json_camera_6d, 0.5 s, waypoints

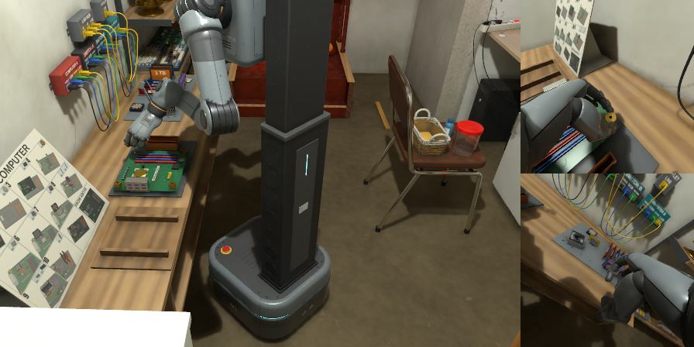R -166 -456 1814, 0 80 60, -100 -3 4, 16, tips 17 24 108, 26 69 109, 6 44 75, -13 40 66. L -432 -106 1489, -42 54 73, 36 -63 68, 6, tips 16 -30 123, 25 -61 125, 6 -44 65, -13 -42 58. Base. Camera 872, 0 -80 -60
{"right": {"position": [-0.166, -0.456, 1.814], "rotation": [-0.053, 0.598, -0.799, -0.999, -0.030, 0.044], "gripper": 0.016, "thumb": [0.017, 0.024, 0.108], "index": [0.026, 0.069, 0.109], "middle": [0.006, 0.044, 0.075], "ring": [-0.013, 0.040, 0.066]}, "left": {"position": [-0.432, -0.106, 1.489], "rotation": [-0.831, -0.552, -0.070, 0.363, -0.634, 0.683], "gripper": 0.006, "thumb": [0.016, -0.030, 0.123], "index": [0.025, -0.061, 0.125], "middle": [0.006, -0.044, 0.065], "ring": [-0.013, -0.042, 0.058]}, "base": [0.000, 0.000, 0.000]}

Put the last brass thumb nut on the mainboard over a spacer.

{"right": {"position": [-0.166, -0.456, 1.814], "rotation": [-0.054, 0.605, -0.795, -0.999, -0.032, 0.043], "gripper": 0.017, "thumb": [0.017, 0.023, 0.107], "index": [0.026, 0.069, 0.109], "middle": [0.006, 0.044, 0.073], "ring": [-0.013, 0.041, 0.066]}, "left": {"position": [-0.428, -0.092, 1.491], "rotation": [-0.831, -0.551, -0.070, 0.363, -0.634, 0.683], "gripper": 0.000, "thumb": [0.018, -0.035, 0.122], "index": [0.025, -0.056, 0.123], "middle": [0.006, -0.044, 0.065], "ring": [-0.013, -0.041, 0.059]}, "base": [0.000, 0.000, 0.001]}
